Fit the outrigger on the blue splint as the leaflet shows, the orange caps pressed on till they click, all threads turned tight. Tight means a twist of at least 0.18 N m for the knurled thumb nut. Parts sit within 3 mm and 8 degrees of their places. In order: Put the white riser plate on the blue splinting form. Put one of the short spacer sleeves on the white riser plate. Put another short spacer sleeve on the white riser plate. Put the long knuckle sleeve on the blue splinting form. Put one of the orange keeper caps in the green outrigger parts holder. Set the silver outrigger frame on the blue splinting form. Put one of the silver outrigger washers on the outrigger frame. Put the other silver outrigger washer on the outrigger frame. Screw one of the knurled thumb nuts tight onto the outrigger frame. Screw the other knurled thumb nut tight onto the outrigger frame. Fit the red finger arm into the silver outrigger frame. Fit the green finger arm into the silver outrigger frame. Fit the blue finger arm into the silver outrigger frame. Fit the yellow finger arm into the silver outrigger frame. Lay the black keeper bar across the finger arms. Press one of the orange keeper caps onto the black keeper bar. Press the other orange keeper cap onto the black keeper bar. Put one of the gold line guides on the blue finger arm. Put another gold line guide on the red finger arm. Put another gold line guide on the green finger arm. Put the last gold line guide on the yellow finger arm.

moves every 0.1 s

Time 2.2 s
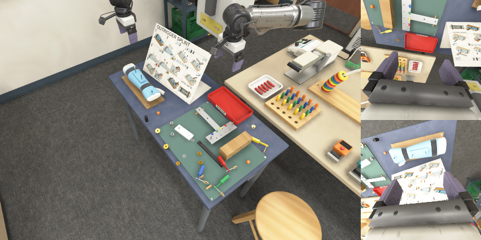C554 R437652485500600500441500581094e458622562 L547644427500600500441500581094e623610455

hold
R500498500 L500498500
R500493500e500493500 L500493500e500493500
R500485500e499485500 L500485500e500485500
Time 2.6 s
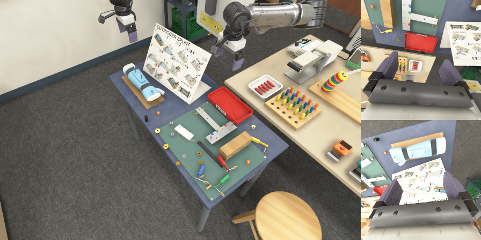C554 R437650485500600500441500581094e458621562 L547642427500600500441500581094e623609455

R500479500e500479500 L500479500e500479500
R500475500e502478499 L500475500e499477501
R500475500e502479498 L500475500e499478501
R500479500e501480499 L500479500e500479500
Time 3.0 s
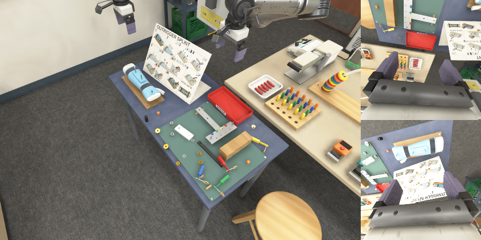C554 R437639485500600500441500581094e459611562 L547631427500600500441500581094e623599455

R500481500e500480500 L500481500e500480500
R500481500e500480500 L500481500e500480500
R500481500e500481500 L500481500e500481500
R500482500e500482500 L500482500e500482499
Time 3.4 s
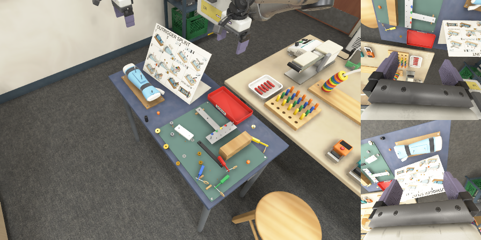C554 R437631485500600500441500581094e459602562 L547622427500600500441500581094e623591455

R500482500e500482500 L500482500e500482499
R500482500e500481500 L500482500e500481500
R500482500e500481500 L500482500e500481500
R500484500e498482501 L500484500e501482499
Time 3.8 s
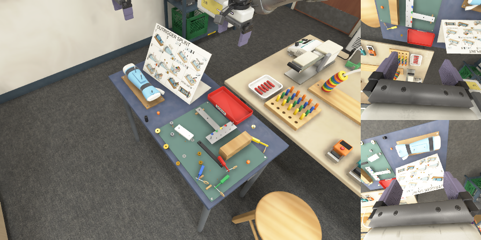C554 R437623485500600500441500581094e459594562 L547614427500600500441500581094e623583455

R500491500e497487501 L500491500e501488498
hold
hold
hold
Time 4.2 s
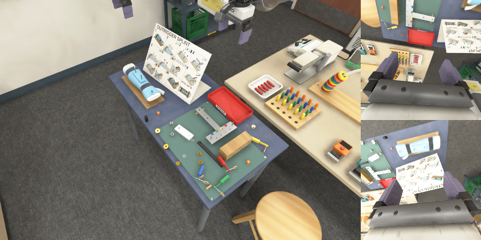C554 R437622485500600500441500581094e458591562 L547613427500600500441500581094e623580455

hold
hold
B503500501
B513500503
